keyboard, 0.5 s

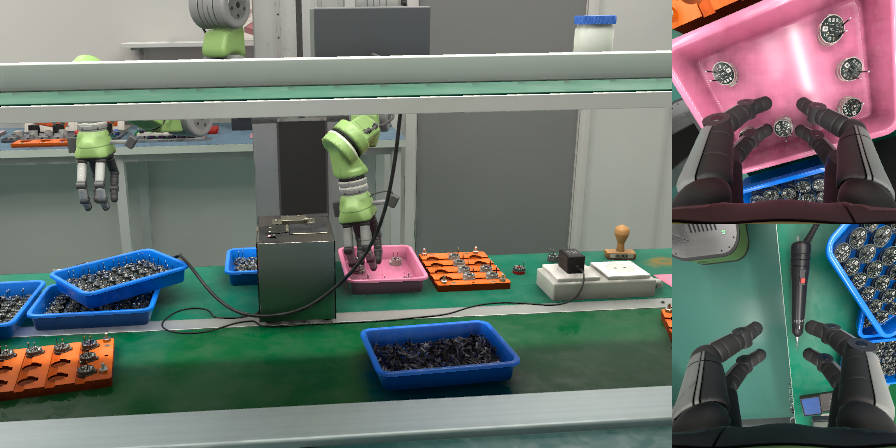R -500 369 1502, 1 100 0, 1 0 -100, 47, tips 18 -31 146, 18 31 146, -18 31 146, -18 -31 146. L 57 496 1452, 17 99 -4, -26 1 -96, 26, tips 18 21 146, 18 -21 147, -18 -21 147, -18 22 147. Base. Camera 525, 0 27 96, 100 1 0

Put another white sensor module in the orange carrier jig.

L> f3 s1 x16 thumb 0 -6 -2 index 0 9 -3 middle 0 9 -4 ring 0 -9 -3
